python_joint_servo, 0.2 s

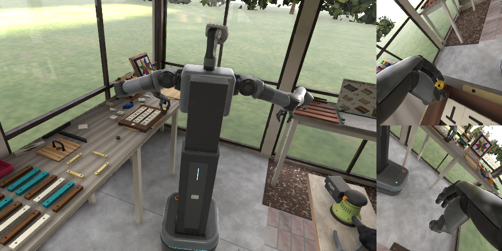R joints -2 73 5 65 109 -92 -100, 371 -618 937, -1 -2 -100, 28 96 -2, 44, tips 17 17 124, 26 77 125, 6 77 124, -13 40 67. L joints -3 72 -20 119 81 -47 -33, 450 290 896, 0 2 -100, -54 84 2, 19, tips 17 -30 123, 25 -66 124, 6 -66 124, -13 -41 58. Torso joints 746. Base. Camera -1212 63 1744, 86 1 -51, 6 -100 8
right.servo_j([-0.039, 1.271, 0.089, 1.134, 1.894, -1.607, -1.752])
right.gripper.move(0.044)
right.move_thumb(0.017, 0.017, 0.124)
right.move_index(0.026, 0.077, 0.125)
right.move_middle(0.006, 0.077, 0.124)
right.move_ring(-0.013, 0.040, 0.067)
left.servo_j([-0.055, 1.249, -0.356, 2.074, 1.411, -0.828, -0.578])
left.gripper.move(0.019)
left.move_thumb(0.017, -0.030, 0.123)
left.move_index(0.025, -0.066, 0.124)
left.move_middle(0.006, -0.066, 0.124)
left.move_ring(-0.013, -0.041, 0.058)
torso.move(0.746)
base.move(0.000, 0.000, 0.000)

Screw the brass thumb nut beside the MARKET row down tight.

right.servo_j([-0.039, 1.271, 0.089, 1.135, 1.894, -1.607, -1.751])
right.move_thumb(0.017, 0.016, 0.124)
right.move_middle(0.006, 0.076, 0.124)
right.move_ring(-0.013, 0.040, 0.066)
left.servo_j([0.146, 1.200, -0.422, 1.899, 1.706, -1.118, -1.123])
left.gripper.move(0.005)
left.move_thumb(0.018, -0.043, 0.120)
left.move_index(0.025, -0.059, 0.122)
left.move_middle(0.006, -0.059, 0.122)
left.move_ring(-0.013, -0.041, 0.057)
base.move(0.000, 0.000, 0.001)
